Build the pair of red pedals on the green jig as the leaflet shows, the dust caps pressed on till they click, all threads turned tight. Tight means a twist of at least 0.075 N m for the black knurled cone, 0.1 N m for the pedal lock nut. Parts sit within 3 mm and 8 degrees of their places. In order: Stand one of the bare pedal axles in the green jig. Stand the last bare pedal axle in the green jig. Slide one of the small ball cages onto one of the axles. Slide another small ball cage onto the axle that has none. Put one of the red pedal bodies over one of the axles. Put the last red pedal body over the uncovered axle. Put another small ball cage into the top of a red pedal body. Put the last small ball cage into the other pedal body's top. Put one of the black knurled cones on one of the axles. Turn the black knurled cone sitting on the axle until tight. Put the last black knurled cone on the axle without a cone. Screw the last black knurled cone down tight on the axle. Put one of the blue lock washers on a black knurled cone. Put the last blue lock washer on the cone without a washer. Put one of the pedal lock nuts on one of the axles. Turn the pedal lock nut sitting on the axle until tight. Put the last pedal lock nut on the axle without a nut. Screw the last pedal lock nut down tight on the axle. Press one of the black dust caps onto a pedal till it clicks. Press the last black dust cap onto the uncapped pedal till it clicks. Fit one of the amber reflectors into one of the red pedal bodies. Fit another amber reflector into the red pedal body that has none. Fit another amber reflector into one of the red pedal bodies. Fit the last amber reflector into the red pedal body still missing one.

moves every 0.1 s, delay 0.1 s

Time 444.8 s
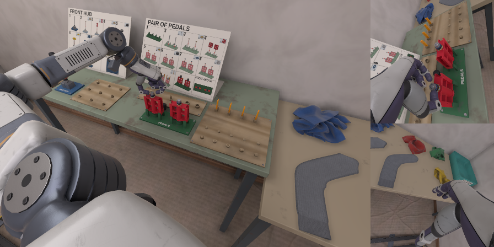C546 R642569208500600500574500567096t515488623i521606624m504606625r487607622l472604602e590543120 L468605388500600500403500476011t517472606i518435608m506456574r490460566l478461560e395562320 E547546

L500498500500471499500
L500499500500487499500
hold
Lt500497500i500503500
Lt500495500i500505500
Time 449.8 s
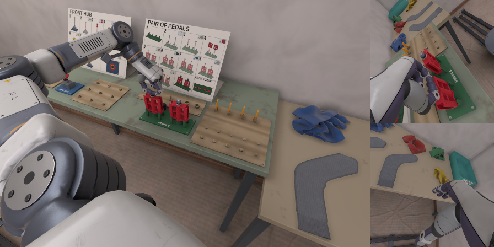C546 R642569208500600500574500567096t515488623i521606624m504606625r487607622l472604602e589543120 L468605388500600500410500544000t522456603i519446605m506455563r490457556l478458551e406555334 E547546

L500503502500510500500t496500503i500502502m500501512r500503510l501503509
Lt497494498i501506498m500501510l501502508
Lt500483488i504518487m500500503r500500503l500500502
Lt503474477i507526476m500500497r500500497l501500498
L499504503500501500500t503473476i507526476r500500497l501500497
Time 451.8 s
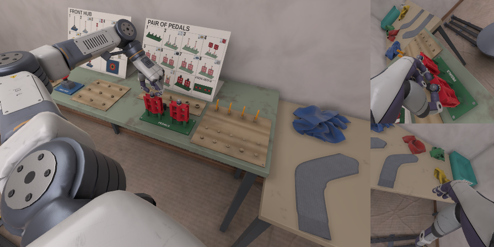C546 R642569208500600500574500567096t515488623i521606624m504606625r487607622l472604602e589543119 L468604388501600500415500552017t517476607i517432608m507457574r490460563l479461558e408554335 E547546

Lr500500502
Li500501500r500500502l500500501
Lt500498500i500501500
L500500500500499500500
L500500500500493500500i500501500
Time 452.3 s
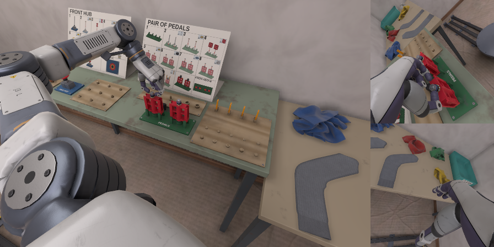C546 R642569208500600500574500567096t515488623i521606624m504606625r487607622l472604602e589543119 L468604387500600500414500551012t518472607i518434608m507457574r490460566l479461560e407554335 E547546

L500500500500487500500t500499500i500501500
L500500501500484500500
L499500501500483500500
L500501501500483500500
L500501500500481500500
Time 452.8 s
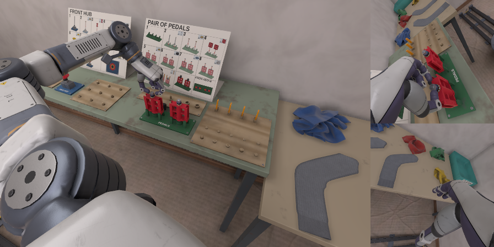C546 R642569208500600500574500567096t515488623i521606624m504606625r487607622l472604602e589543120 L468605388500600500403500523011t518471607i518434608m507457574r490460566l479461560e402557330 E547546

L499501501500469500500
L498501501500457500500e478512471
L498501501500451500500
L500500501500453499500
L501500501500470499500
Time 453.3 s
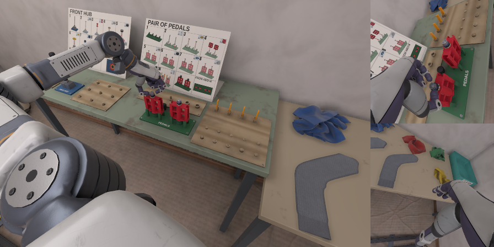C546 R642569208500600500574500567096t515488623i521606624m504606625r487607622l472604602e590543120 L468605388500600500413500450011t518471607i518434608m507457574r490460566l479461560e393560318 E547546

L501500500500488499500
hold
L500500500500500500500t500496500i501505500
L500500500
L500500500i501505500
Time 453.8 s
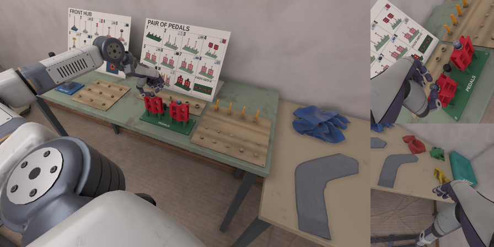C546 R642569208500600500574500567096t515488623i521606624m504606625r487607622l472604602e589543119 L468605388501600500416501446006t518469607i518438608m507457574r490460566l479461560e392560316 E547546

Lt500498500i500505500
Lt500498500i500505500
Lt500498500i500505500
Lt501491495i502510494m500500499r500500499l500500499
Lt503479486i505520484m500500497r500500497l500500497
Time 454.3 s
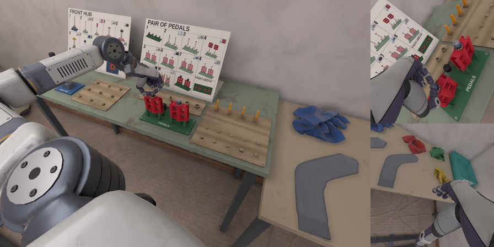C546 R642569208500600500574500567096t515488623i521606624m504606625r487607622l472604602e589543120 L468605389501600500416501446003t517467607i518442609m507457574r490460566l479461560e392560316 E547546

Lt504470476i507527474l501500497
L500501500500503500500t504471478i507527475m500500497r500500497
L500501500500507500500t505469476i508529474m500500497r500500497l501499498e503504504
L500501500500510501500i508530473m500500497l500500498
L500501500500510500500t505471477m500500497r499500497l500500498
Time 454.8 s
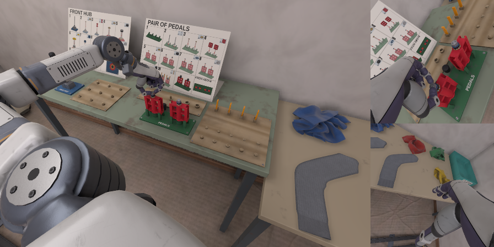C546 R642569208500600500574500567096t515488623i521606624m504606625r487607622l472604602e589543120 L468605389501600500412501453001t518465606i518441609m507456569r491460561l479460556e393561317 E547546

L499501500500510500500m500500497r499500497l500500498
L499501500500509500500
L500501500500509501500i508531472m500500497r500499497l500499498
L501501500500510501500
L500501500500510500500
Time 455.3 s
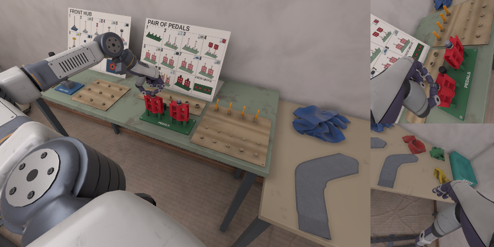C546 R642569208500600500574500567096t515488623i521606624m504606625r487607622l472604602e589543120 L468605389500600501405501469001t519465606i518440609m507456564r490459557l478459553e394560319 E547546

L500501500499510500500m500499498r500499499l500499498
L500501500499510500500
L501501500500510501500
L501501500500510501500t501472477i508532471r500498499
L501501499500510500500
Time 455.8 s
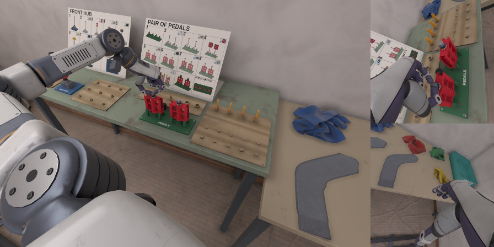C546 R642569208500600500574500567096t515488623i521606624m504606625r487607622l472604602e590543120 L468605389500600500401500486002t522464606i518440609m507455562r490458556l478458551e396559323 E547546

L501501499500510500500
L501501499500509500500
L501501499500506500500
hold
hold
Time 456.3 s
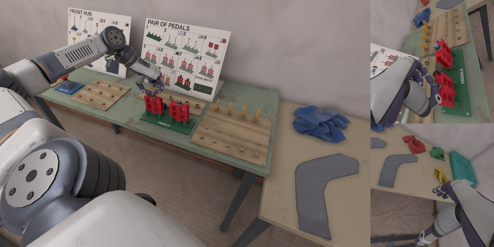C546 R642569208500600500574500567096t515488623i521606624m504606625r487607622l472604602e590543120 L468605389501600501400501498001t522464606i518440609m507455562r490457556l478458551e398559324 E547546

L501501499499505501500
L501501499499509501500
L501501499500510501500
L501501499500510500500t499473478i508532470
L501501498500510500500
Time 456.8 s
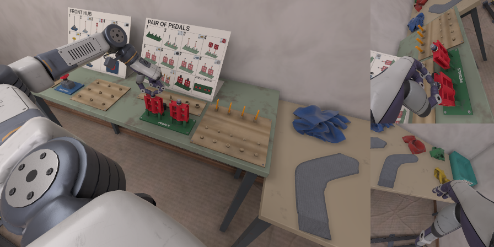C546 R642569208500600500574500567096t515488623i521606624m504606625r487607622l472604602e590543120 L468605389501600500401501512001t521464606i518440609m507455562r490457556l478458551e400557327 E547546

L501501498500510501500
L500501498500510501500
L500501498500510500500
L500501498500510500500
L500501498500510501500t501474480i508532470
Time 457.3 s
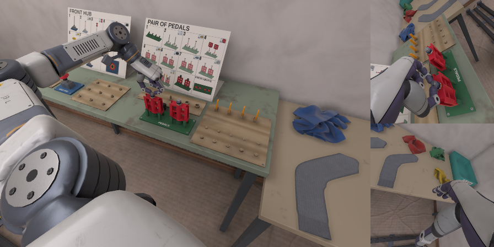C546 R642569208500600500574500567096t515488623i521606624m504606625r487607622l472604602e589543119 L468605388501600500404501528000t517462605i518440608m507455562r490457556l478458551e403556330 E547546

L500501498500510501500
L500500498500510501500
L500500498499510500500
L500500498499510500500
L499500498500510501500
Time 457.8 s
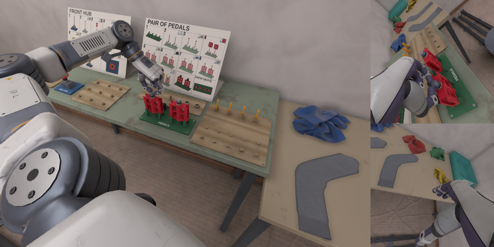C546 R642569208500600500574500567096t515488623i521606624m504606625r487607622l472604602e589543119 L468605388501600500411501546000t516462605i518440608m507455562r490457556l478458551e406554334 E547546

L499500497500509501500
L499500497500506500500
hold
hold
Lt502480486i506527479
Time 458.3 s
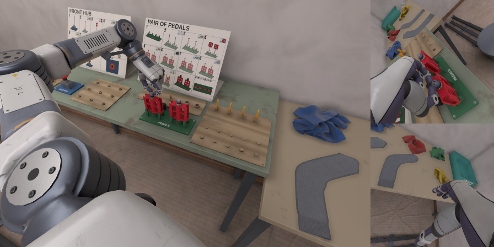C546 R642569208500600500574500567096t515488623i521606624m504606625r487607622l472604602e589543119 L469605388501600500414501552000t517462605i518440608m507455562r490457556l478458551e408554335 E547546

Lt501493496i502511495
Lt501504502i499495502
Lt502514503i498487503m500500502r500502504l500501504
Lt502514503i498488502m500502507l500501503
Lt504514503m500502508r500502507l501502506
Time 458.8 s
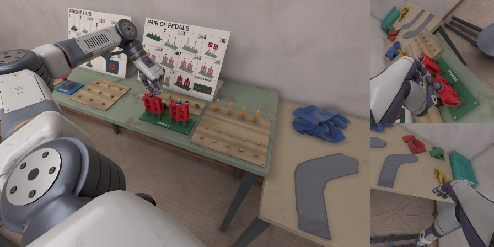C546 R642569208500600500574500567096t515488623i521606624m504606625r487607622l472604602e589543120 L468605388501600500415501552006t516468605i518436608m507456565r490458559l478459553e408554336 E547546

Lm500501507r500501504l500500503
Lt500501501m499499505r500500504l500500503
Lt500498500m499499504r500500502l500500502
Lr500500502
Li500501500m500500501r500500502
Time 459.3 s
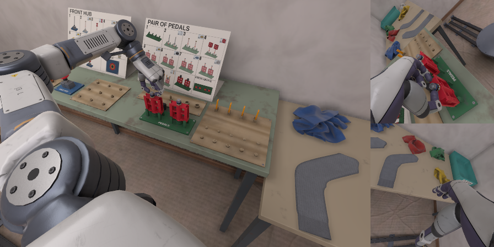C546 R642569208500600500574500567096t515488623i521606624m504606625r487607622l472604602e590543120 L468605388501600500415501552011t518471606i517434608m506457574r490459565l478460558e408554335 E547546

Ll501500501
Lr500501501
hold
L500500500500497500500l500501501
L500500501500494500500t500496500i501505500
L500500501500495500500
L500500500t500496500i501505500
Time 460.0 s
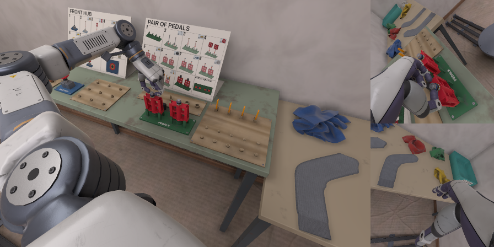C546 R642569208500600500574500567096t515488623i521606624m504606625r487607622l472604602e590543120 L468605388501600500412501547006t518468606i518438608m506457574r490460566l479461560e407554335 E547546

Li501505500
Lt500498500i500505500
Lt500501500i500501499
Lt501490494i502511493m500500499r500500499l500500499
Lt503478486i505521484m500500497r500500497l501500497
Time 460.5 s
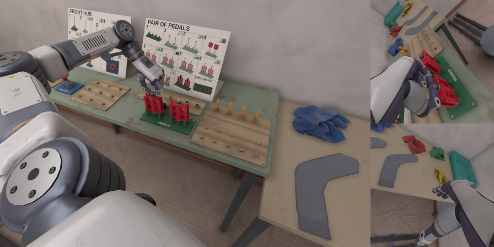C546 R642569208500600500574500567096t515488623i521606624m504606625r487607622l472604602e589543120 L468605388501600500412501547003t518467607i519442608m506457574r490460566l479461560e407554334 E547546

L500501500500501500500t504471478i506526477
L500501500500504500500m500500497r500500497l501499497
L500502500500507501500t505470477i507528476m500500497r500500497l501499497
L500503500500508501500m500500497
L500503500500508500500t504472478i507530475m500500497r500500497l500500498
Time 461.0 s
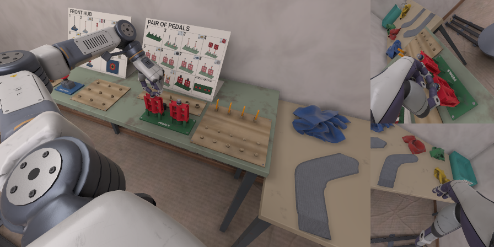C546 R642569208500600500574500567096t515488623i521606624m504606625r487607622l472604602e589543120 L468605388500600500415500553000t518464606i518441608m506457569r491460561l479460555e409553336 E547546

L499503500500509500500m500500497r500500497l500500498
L499503501500509500500
L499503501500509500500m500500497r499499498l500499498
L500503500500509501500
L500503500500509501500
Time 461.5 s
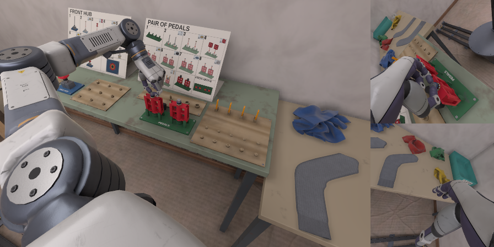C546 R642569208500600500574500567096t515488623i521606624m504606625r487607622l472604602e589543120 L468605388501600500425500566000t519464606i518441608m506457565r490460558l479460552e412552339 E547546

L499503500500509500500m500499499r500499499l500499499
L499503500500509500500
L500503500499509500500
L500503500499509500500m500499499r500498499
L499503500500509501500
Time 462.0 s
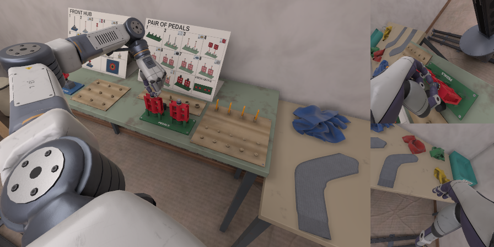C546 R642569208500600500574500567096t515488623i521606624m504606625r487607622l472604602e589543120 L469605388501600500436501577001t520464606i518441608m506456563r490459557l478459551e415551341 E547546

L499503500500509501500
L499503499500509500500e507496504
L499503500500507500500
hold
Lt500472478i508531474
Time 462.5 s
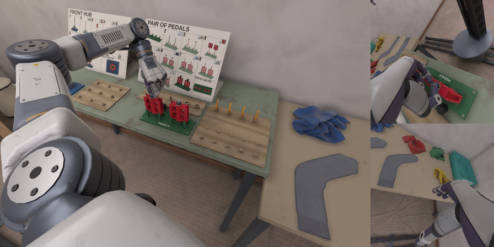C546 R642570208500600500574500567096t515488623i521606624m504606625r487607622l472604602e589543120 L469605388501600500446501584002t522464606i518440608m506455563r490457556l478458551e418551343 E547546

hold
hold
L499503500500504500500
L499503499500508500500
L499503499500509500500
L499503499500509501500t499473478i508531473
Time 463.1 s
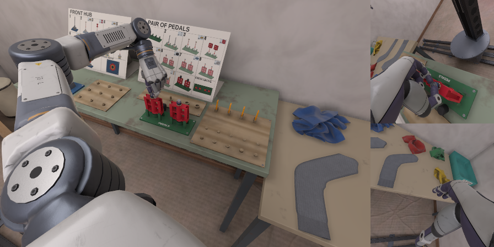C546 R642570208500600500574500567096t515488623i521606624m504606625r487607622l472604602e589543120 L469605388501600500451501587001t521464606i518440608m506455563r490457556l478458551e419550344 E547546

L498503499500510501500
L498503499500510500500
L498503499500510500500
L498503499501510501500
L497503499501510501500
